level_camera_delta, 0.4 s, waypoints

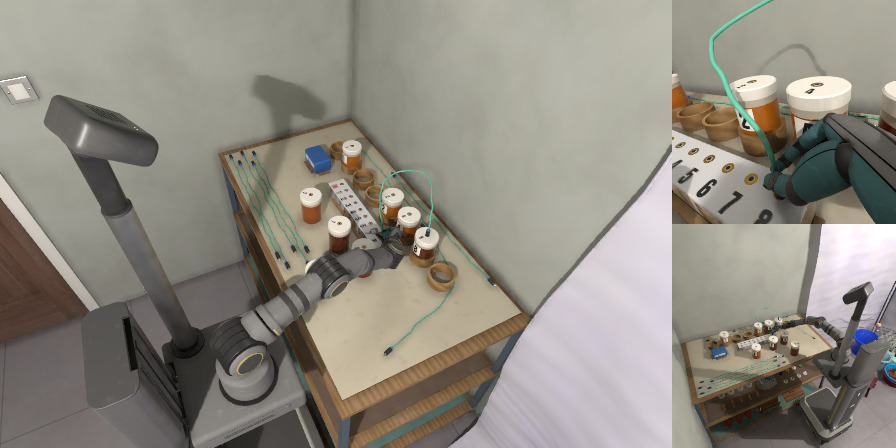R 169 1109 998, -46 61 65, 81 -1 58, 0, tips 13 31 104, 14 46 105, 5 38 53. Base. Camera 1187, 0 73 68, 100 0 0

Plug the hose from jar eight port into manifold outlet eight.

R500502501500500500504t499491501i499511500m500499508 B500500500
